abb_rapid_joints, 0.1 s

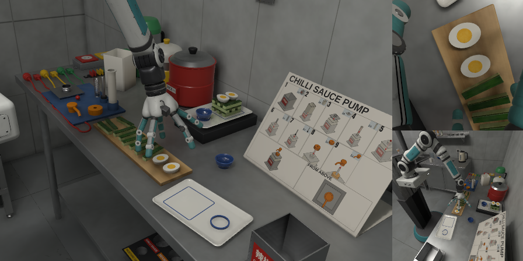R joints -1 49 103 -36 32 -64, 587 -63 84, 3 -31 -95, -12 94 -31, 158, tips 0 -90 147, 113 -37 129, 53 73 147, -53 73 147, -113 -37 129. Torso joints 815. Camera -75 -787 672, 64 60 -48, 70 -71 5
MoveAbsJ [-1.4,49.3,102.7,-36.0,31.5,-64.1], vmax, fine, tool0;
g_MoveTo 158.1;
Set_thumb [0.0,-89.9,146.6];
Set_index [113.1,-36.5,128.7];
Set_middle [52.8,72.8,146.7];
Set_ring [-52.8,72.8,146.7];
Set_little [-113.1,-36.5,128.7];
Set_torso [815.4];

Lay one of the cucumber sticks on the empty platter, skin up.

MoveAbsJ [-1.4,52.4,101.4,-37.9,29.9,-61.9], vmax, fine, tool0;
Set_thumb [0.0,-89.8,146.7];
Set_index [113.9,-37.1,128.2];
Set_little [-113.9,-37.1,128.2];
